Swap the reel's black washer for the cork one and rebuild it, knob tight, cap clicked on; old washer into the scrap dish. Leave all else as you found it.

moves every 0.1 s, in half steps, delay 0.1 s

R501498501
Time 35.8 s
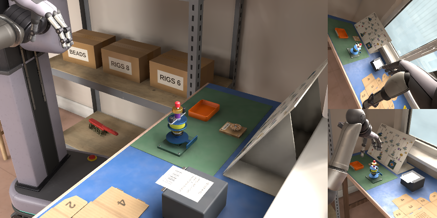C531 R431573450500600500595500470081t513490603i518589604m503590605r489590602e363586465

Rm500499500
Ri498500500m500484499r500491501
Ri496500500m500463488r500464495
Ri496500500m501452468r502446473
Ri497500500m502463463r502455456
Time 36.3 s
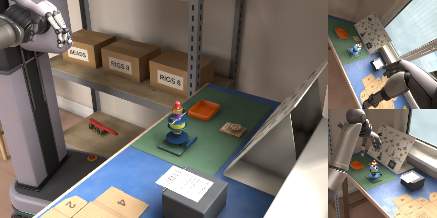C531 R431573449500600500595500470074t513490603i515589604m503563600r489567602e363586465

Rm502483472r502479460
R500500503r501496477
Rm500498494
Rm500500496r500500497
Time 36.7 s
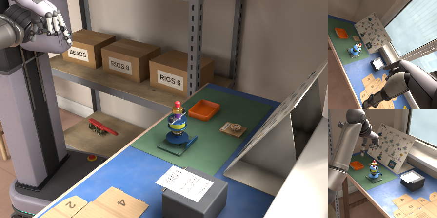C531 R431573450500600500595500470061t513490603i513589604m505537566r492534557e363586465

hold
hold
Re497498500
hold
Re493494501
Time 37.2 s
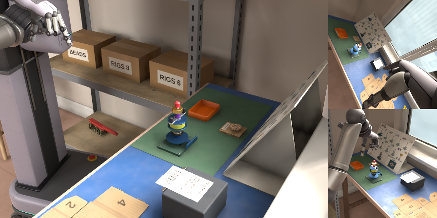C531 R431574450500600500595500470061t513489603i513589604m505537563r491534556e362586465

Re491494503
Re489492503
Re487492504
Re487490504
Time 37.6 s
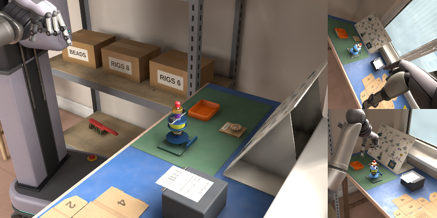C531 R431573450500600500595500470061t513489603i513589604m505537563r491534556e361585465

R501500501e486490506
Re486488506
Re484486507
Re484488507
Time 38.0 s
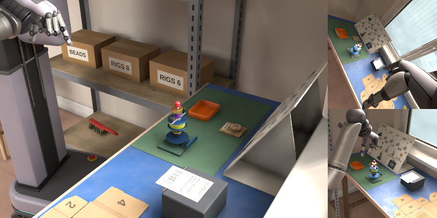C531 R431574450500600500595500470061t513489603i513589604m505537563r491534556e359584466

Re487488507
Re487488507
Re487484507
Re483480508
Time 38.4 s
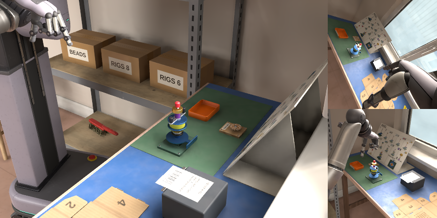C531 R431574450500600500595500470061t513489603i513589604m505537563r491534556e357581467

R501498504e476474510
Re476470510
Re480474508
hold
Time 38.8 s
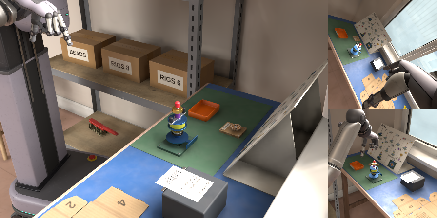C531 R431574450500600500595500470061t513489603i513589604m505537563r491534556e354578469

Re490486504
Re493490504
hold
hold
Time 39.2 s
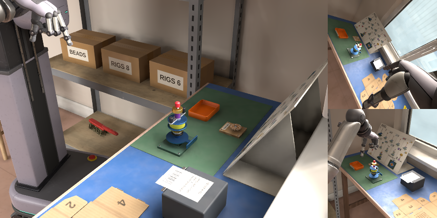C531 R431574450500600500595500470061t513489603i513589604m505537563r491534556e352575469

hold
hold
R518500521t500504501i500497501
R536504543t500509500i499490499
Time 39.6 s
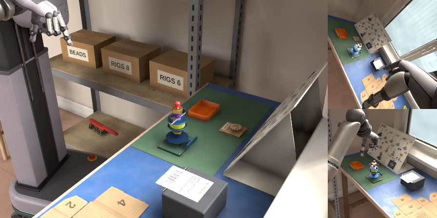C531 R431574450500600500595500470061t513489603i513589604m505537563r491534556e351575470

R559514571500496500500t500511496i500489497
R571526592t500513489i500487488
R577538607500494500500t500512487i500489487
R578548614500494500500t500512490i500490491
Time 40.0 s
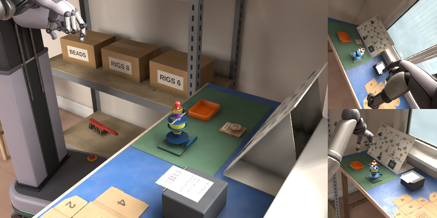C531 R440576461500600500596500471038t513504598i513573598m505537563r491534556e354572468

R575556617500494500500t501512495i501490496
R573560617500494500500t501510498i501490499
R570564617500494500500t501505500i501495500
R567568616501494499500t500502500i501495500
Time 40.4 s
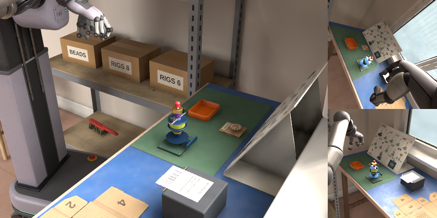C531 R453585479499600500597501474019t514517591i514561591m505537563r491534556e361567465

R564570616501494499500
R563572615501494499500e596468489
R563574615501494499500t500503499i500499500
R561576614501494499500t500502500
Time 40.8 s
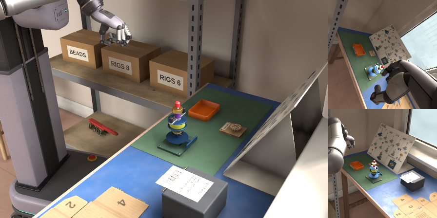C531 R463597498499600500597501477016t514518591i515557591m505537563r491534556e375561463

R560578612501494499500t501505498i501494498m500500499r500500499
R559576608500494500500t501501500i499500500r501500500
R549568592t501505498i501495498m500500499r500500499
R539554571t500499501i499503501m500500501r500500501e590504526
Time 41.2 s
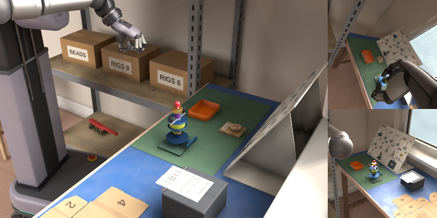C531 R473610515499600500598501480011t514522590i515555591m505537562r492534555e396557465

R524534544501498499500m500500501e554510517
R511516523
hold
hold
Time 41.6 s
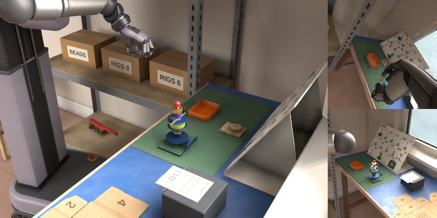C531 R477615522499600500598501481013t514522590i514557591m505537563r492534556e407557468

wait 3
R500498503
hold
hold
B503500497
B513500490
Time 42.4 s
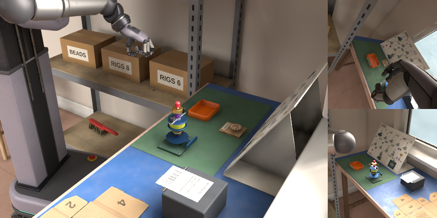C531 R477615523500600500598500481013t514521591i514557591m505537563r492534556e408557468

B526499480
R507502499 B539498470
B550498461
B557498456
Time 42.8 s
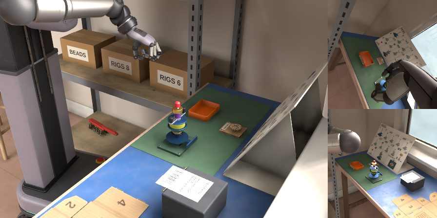C531 R485615511500600500597500474013t514521591i514557591m505537563r492534556e411557463

B560497453
B559497453
B556497456
B549497461
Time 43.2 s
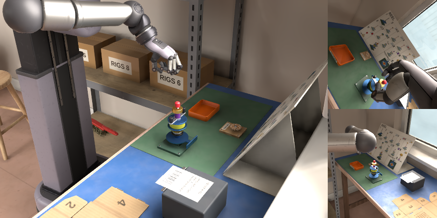C531 R500615486500600501592500461013t514521591i514557591m505537563r492534556e419557450

B539498469
R497496505498500499500 B527499478
B514500489
hold
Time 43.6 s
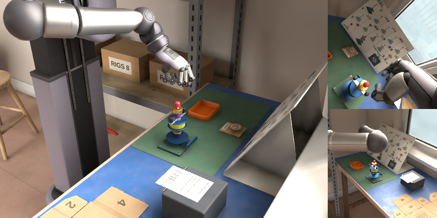C531 R506616470500600500588500453013t514521591i514557591m505537563r492534556e423557440

hold
hold
hold
hold
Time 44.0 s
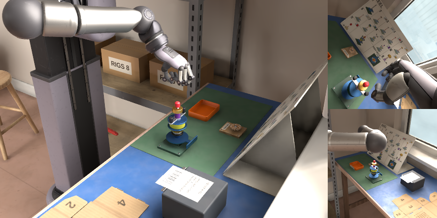C531 R506615471500600500588500453013t514521591i514557591m505537563r492534556e423557439

hold
hold
hold
E510503
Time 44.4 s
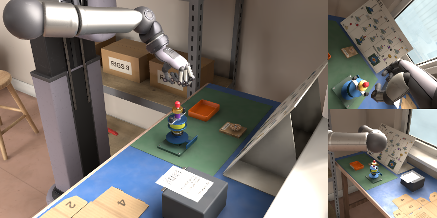C531 R506615471500600500588500453013t514521591i514557591m505537563r492534556e424557439

E535510
E566520
E588526
E590527
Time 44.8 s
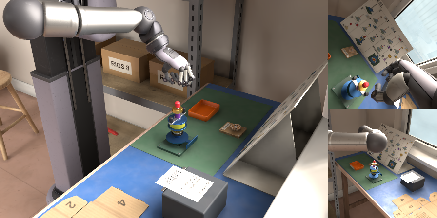C531 R506615471500600500588500453013t514521591i514557591m505537563r492534556e424557439

E571521
hold
hold
hold
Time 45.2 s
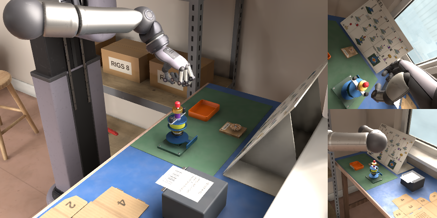C531 R506615471500600500588500453013t514521591i514557591m505537563r492534556e424557439

hold
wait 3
R495508496
R490522490
R494548495500502500500
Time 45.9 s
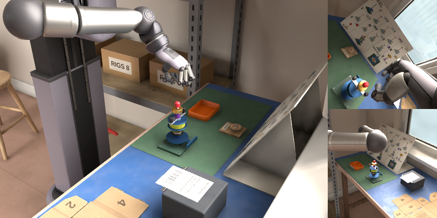C531 R506615470500600500588500453013t514521591i514557591m505537563r492534556e423557439

R499570503
R506574508
R507568510500502500500
R505552507
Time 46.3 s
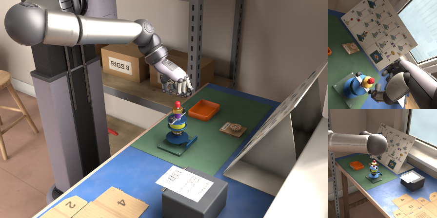C531 R505625470500600500588500452013t514521591i514557591m505537563r492534556e425561439

R502540506
hold
R501512502t500504500i500496500
Rt500505500i500495500
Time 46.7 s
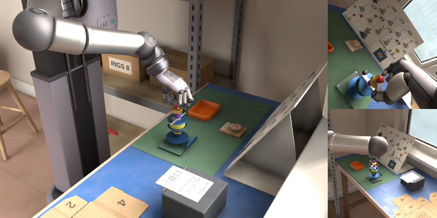C531 R506632471500600500588500452013t514521591i514557591m505537563r492534556e427564439

hold
Rt500503500i501495500
Ri501495500
Rt500497500i501495500
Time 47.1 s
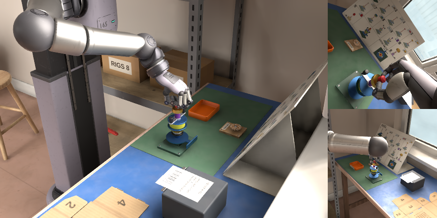C531 R506633470500600500588500452006t514526591i515552592m505537563r492534556e427564439

Rt500500499i500498499m500500499r500500499
Rt501507496i501493495m500500497r500500498
Rt501511495i502490494r500500497
Rt501505498i501495497m500500497
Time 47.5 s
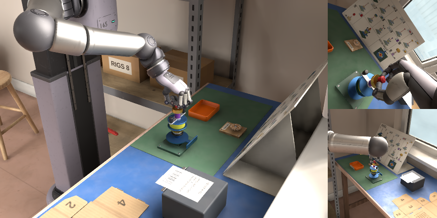C531 R506633470500600500588500452005t514526590i515549591m505537562r492534555e427564439

Rt501506498i501494497m500500497r500500498
Rr500500498
Ri501493497m500500497r500500498
Rt501507497r500500498
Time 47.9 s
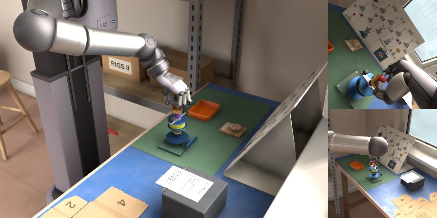C531 R506633470500600500588500452003t514527590i516549591m505537558r492534552e427564439

Rm500500497r500500498
Rt501508496i501491496r500500498
R499498503t501509497m500500498r500500498
Rt502509496m500501498r500501498
Ri502490495
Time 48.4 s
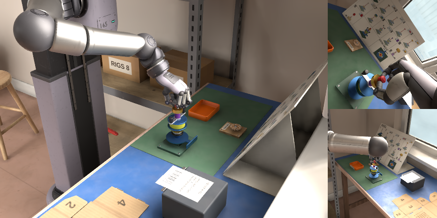C531 R506633470500600500588500452003t514527590i515549591m505537554r492534549e427564439

R498498504r500501499
Rt502510496r500501499
Rt501511495i502489494
Rt502512494i503487493r500501499
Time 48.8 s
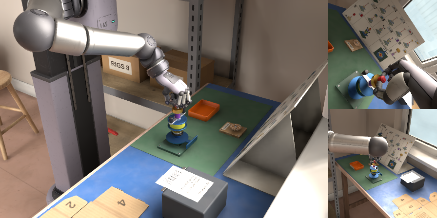C531 R506633470500600500588500452003t514527590i515549592m505538553r492535548e427564439

Rt502513493i503486491
Rt503514492i503485490
hold
R498494504i503485491
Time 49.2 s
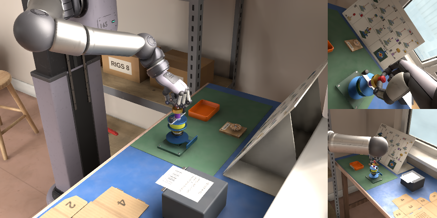C531 R506633470500600500588500452003t514528590i515548591m505538553r492536547e427564439

R498488504t502514493
R498484504
R499478506e494496499
R499478506e494496499
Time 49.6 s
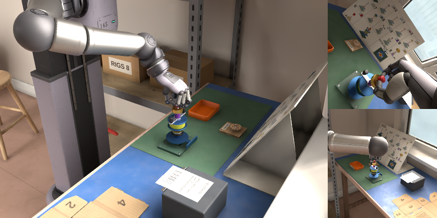C531 R506633470500600500588500452002t515528590i516549592m505538553r492536547e427564439

R498478504e496496501
Re498502501
hold
hold
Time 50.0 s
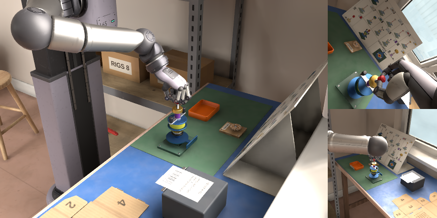C531 R506630471500600500588500452002t515528590i516548592m505538553r492536547e426563439

R501500502
R501496504t502513494i503486491
R505484511t501510495i502488492
R509472520499500498500t501509495i502489493
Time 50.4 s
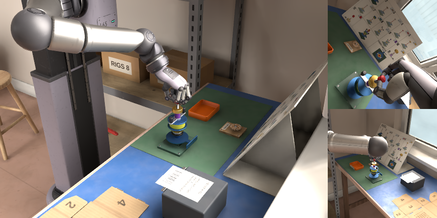C531 R506630471500600500588500452002t515528590i515548592m505538553r492536547e426563439

R522478546t500508496i502490494
R531498569496500498500i501491495
R537534581t501508497
R536566577496500498500t501507497i501492495e597542528
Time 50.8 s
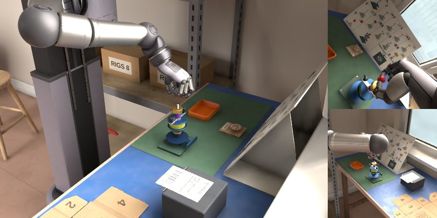C531 R508627476501600499588499452003t514527590i516548592m505538553r492536547e432562440

R530594564498500497500
R523610550497500495500
R515618539i501493496e553576531
R509620528497500495500e538580530
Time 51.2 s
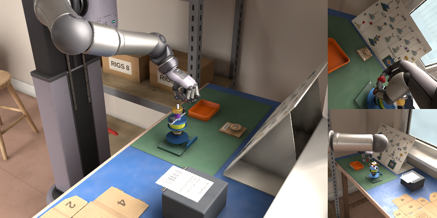C531 R514640487502600497587497452004t514527590i515548591m505538553r492536547e447570445

R505612518e525572526
R502598510e516562523
R500574507
R499552503499498498500t501505498i501495497
